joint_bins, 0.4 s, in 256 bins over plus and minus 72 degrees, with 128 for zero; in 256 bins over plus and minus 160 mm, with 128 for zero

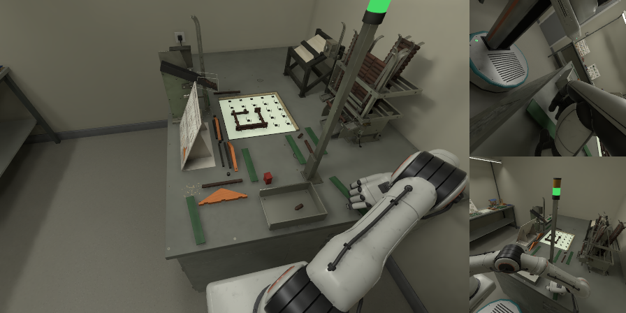R joints 65 65 61 -9 108 142, 403 -477 813, 37 8 -93, -21 98 1, 28, tips 23 32 155, 23 101 156, 9 62 105, -14 57 94, -30 55 84. Torso joints 575. Base. Head -12 47. Camera 19 137 1642, 67 -14 -73, -21 -98 0

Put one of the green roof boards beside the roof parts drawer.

122 128 121 117 135 140 49 128 126 128 127 129 128 127 128 130 128 128 130 128 128 129 128 128 128 128 128 128
